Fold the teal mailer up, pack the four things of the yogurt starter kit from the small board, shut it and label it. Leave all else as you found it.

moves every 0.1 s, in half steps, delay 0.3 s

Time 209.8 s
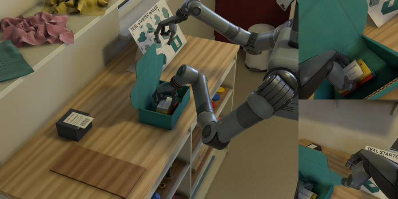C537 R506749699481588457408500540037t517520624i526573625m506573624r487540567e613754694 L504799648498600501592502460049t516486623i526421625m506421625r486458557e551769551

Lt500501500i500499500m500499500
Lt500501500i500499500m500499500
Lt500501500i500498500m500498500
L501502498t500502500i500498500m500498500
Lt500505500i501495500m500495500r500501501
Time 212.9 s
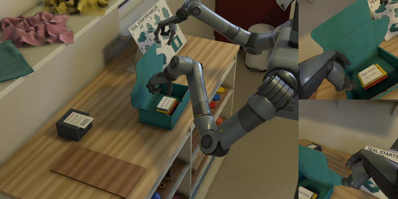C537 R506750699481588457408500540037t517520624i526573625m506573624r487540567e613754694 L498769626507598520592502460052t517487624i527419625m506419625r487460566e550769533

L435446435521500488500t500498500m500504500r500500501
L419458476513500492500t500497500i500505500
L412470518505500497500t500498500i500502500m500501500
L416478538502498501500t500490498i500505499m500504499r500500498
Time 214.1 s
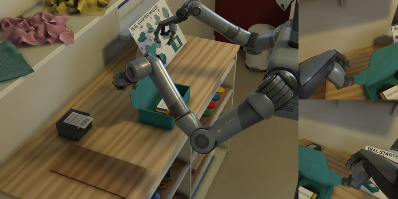C537 R506749699481588457408500540037t517520624i526573625m506573624r487540567e614754694 L467749612519588543592500460035t517478624i526427625m506427625r487460566e539758534

L502502501
hold
L500500500
hold
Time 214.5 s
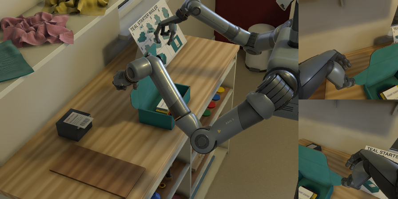C537 R506750699481588457408500540037t517520624i526573625m506573624r487540567e613754694 L467749612518588543592500460036t517479624i526427625m506427625r487460566e539758534

hold
R490522491t500502500i500499500 L503512511499500497500t500498500i500501500m500501500
R483546482499500497500t500506499i500497499m500498499r500500499 L505528523t500493499i500503500m500503499r500500499
R482558477t500502500i500498500m500498500 L508542526499500497500t500495500i500505500m500505500r500500501
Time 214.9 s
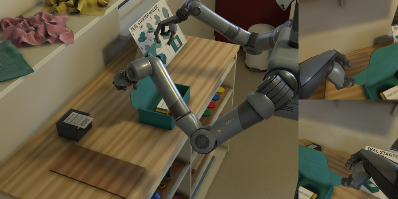C537 R506750699481588457408500540037t517520624i526573625m506573624r487540567e613754694 L467749612519588543592500460036t517479624i526427625m506427625r487460566e539758534

R487556475t500504500i500496500m500496500 L512552527t500496500i500505500m500505500r500500501
R491548476m500496500 L512548523t500497500i500505500m500504500
R494536479t500504500i500495500m500496500r500500501 L511536518t500497500i500505500m500505500
R497524489t500503500i500496500m500496500 L507522511t500497500i500505500m500505500
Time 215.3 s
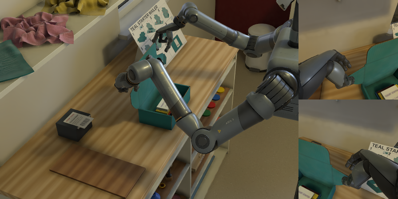C537 R503761694483588456408502540031t517524623i526570625m506571624r487540566e614758691 L469758617520588542592498460026t517474624i525432625m506431625r487460567e541761536

R498512493t500503500i500495500m500496500 L504512506t500497500i500505500m500505500
Rt500503500i500495500m500496500 Lt500496500i500505500m500505500
Rt500503500i500495500m500496500 Lt500496500i500505500m500505500
R500500500t500504500i500495500m500496500 Lt500496500i499505500m500505500
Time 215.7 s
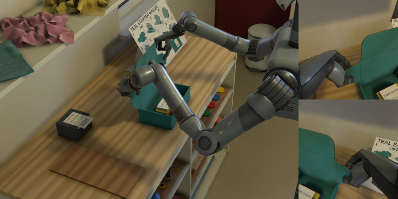C537 R502766691482588456408501540021t517528623i525565625m506566624r487540567e614760689 L470763620520588542592498460016t517470624i525438625m506437624r487460567e543763536

Rt500504500i500495500m500496500 Lt500496500i499506500m500505500
Rt500504500i500495500m500496500 Lt499496500i499506500m500505500
Rt500504500i500495500m500496500 Lt499496500m500505500
Rt500504500i499495500m500496500 Lt500495500i500503499m500504500
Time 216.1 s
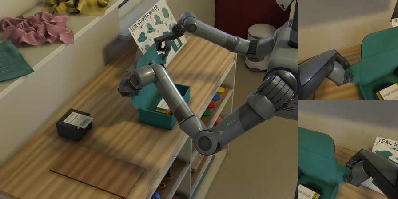C537 R502767691482588456408501540011t517532623i525558625m506561624r487540567e614760689 L470763620520588542592498461006t517466624i524444625m506443625r487460567e544763536

Rt500502500i500496500m500496500 Lt501496499i500504499m500502499r500500499
Rt500499500m500495500 Lt502489496i499507497m500504497r500500497
Rm500495500 Lt502483493i499510496m500508495
Rt500508498i500496498m500499499r500500499 Lt502482493i499510496r500500497
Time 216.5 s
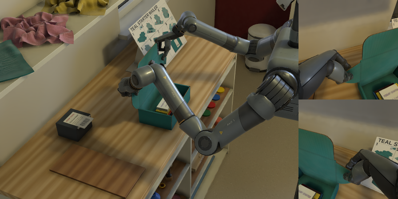C537 R502767691482588456408501540003t517535624i524553625m506556624r487540567e614760689 L470763620520588542592498461000t517463624i524447625m506447625r487460567e543763536

Rt501516495i499493497m500497497r500500497 Lt502482493i499511496m500508496r500500497
Rt502520493i499491496m500495496 Lr500500497
Rr500500497 Lr500500497
R504498499499510497500t502517494i499490496m500494497r500500497 L504500499499490497500r500500497
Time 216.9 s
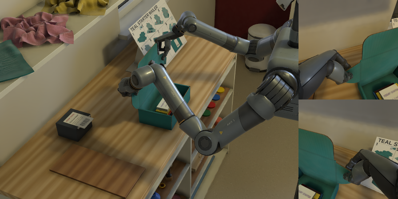C537 R502767691482588456408502540000t517537623i524552625m506553624r487540566e614760689 L470764620520588542592498460000t517462623i524448625m506447624r487460563e544763536

R509498497497520495500r500500497 L509498497497480495500
R513498492496528492500r500500497 L514498496498472493500r500499497
R516498490494532492500 L518498495499466491500
R514498488492536491500t503516494m500493496r500500497 L520498498497464489500
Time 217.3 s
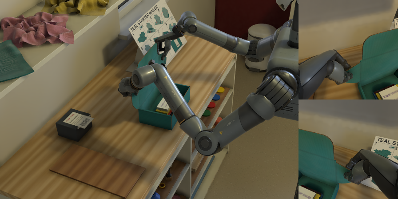C537 R502767691481588457412504547000t516538623i524552625m506553624r487540562e615761688 L471764620519588543594496468000t516462623i524448625m506447624r487460559e544764537

R513500487490538491500 L519498500497462489500t504482493i499509496m500509495r500499499
R511500485490538491500 L518498502499462489500
R511500480490538493500t504516494r500501499 L522498505501462490500
R509500478489538494500 L523498507502460488500
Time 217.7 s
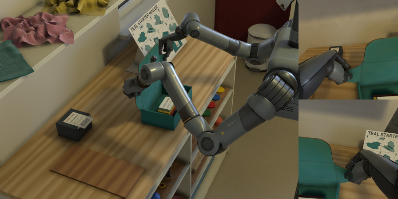C537 R506766689474587459431513571000t515538623i524551624m506555624r487540558e615764686 L474764619513588546599487498000t515462623i524449625m506446625r487458557e547767539

R508502475487538494500 L524496512504460489500
R506502475487538494500t505516494r500501499 L521496513506462489500
R504502474487538496500 L521498513506462489500e507500525
R502502475488538498500 L520500515506462489500e496494513
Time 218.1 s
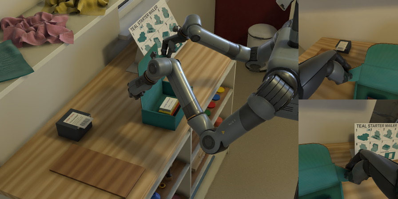C537 R508766686466586461456522587000t516538623i524552625m506554623r487541557e613767681 L478763619505586551594478527000t516462623i524448625m506447624r486458557e550769545

R502502475488538498500 L518500514507462492500e492492512
R500502475486538498500 L516498516509462492500e491492510
R497504476485538500500i499489496m500494498r500501500 L517498518509462490500e491490514
R497504476487538502500 L517500518511462491500e491490514
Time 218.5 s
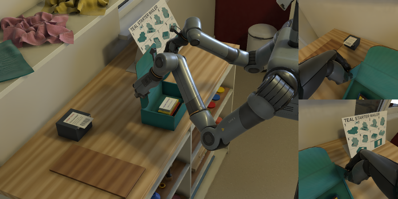C537 R509766683458584465480529594000t517538623i524552625m506553623r487542557e610769676 L481764621497584554582471550000t517462623i524447625m506447624r486458557e550768548

R495504475487536502500 L515500519511464493500e498494520
R493506475487536502500 L514500521513466494500e513502538
R493506477488532505500e487504475 L514500523514468496500
R503510478492520512500m500494498e511512487 L518502514515480505500
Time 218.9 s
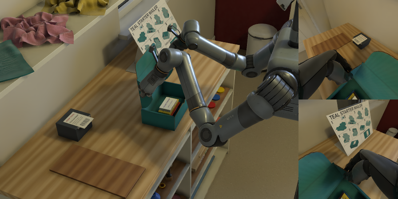C537 R509766679447581474511537592001t517536623i524553625m506554623r486543557e605770669 L484764623483581556559463572000t517463623i524446625m506446624r486458557e548766551

R511516478498508518500 L525508508515492513500
R519520479503500524500 L530514499515500519500
R523524480507494525500 L533518496516506522500i499514495m500511497r500499500
R523528480508492526500m500492497 L533522496517508524500
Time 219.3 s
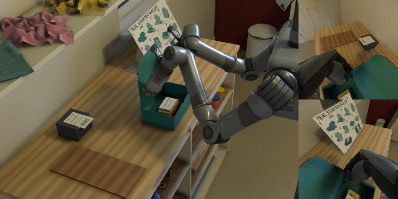C537 R510767676437576482522539589002t517536623i524553625m506555624r486543557e607773666 L486764624471576558550461577002t517463623i524446626m506445624r486458557e553770554

R523532482508494528500 L530524497515508526500
R523536482508494528500 L528530497515508526500
R520540483510492528500e592516500 L528534497516510528500
R518544485512492529500e594508503 L528538498516510528500
